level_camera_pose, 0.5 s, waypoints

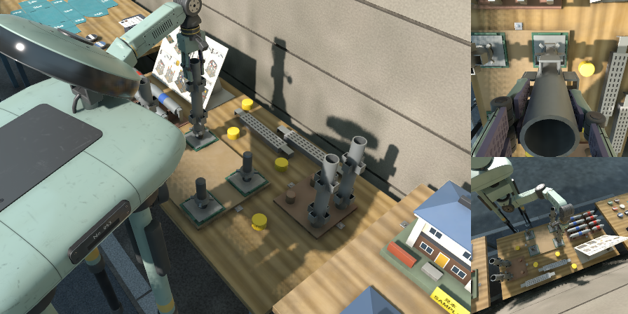R -141 761 1223, 3 100 -4, 78 0 63, 44. Base. Camera 1770, 0 69 72, 100 0 0
R465690556503600496578500563044 B500500500

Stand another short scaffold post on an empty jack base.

R465690556503600495578501563068
